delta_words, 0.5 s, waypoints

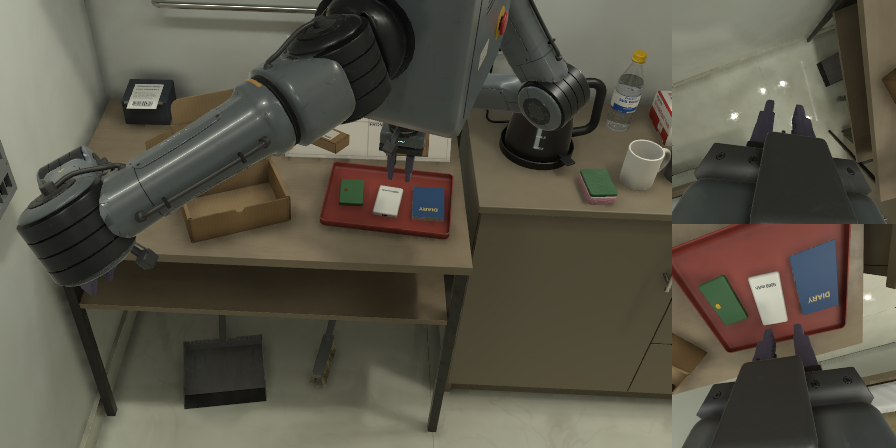R 163 1081 1327, 1 100 0, 97 -1 -22, 28. L -390 956 878, -24 96 15, 52 0 85, 28. Base. Camera 1202, 1 68 73, 100 -2 0

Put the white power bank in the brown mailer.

R left 25 down 63 away 24 tipleft 1 open 50 L left 2 up 1 away 1 tipaway 0 B500500500
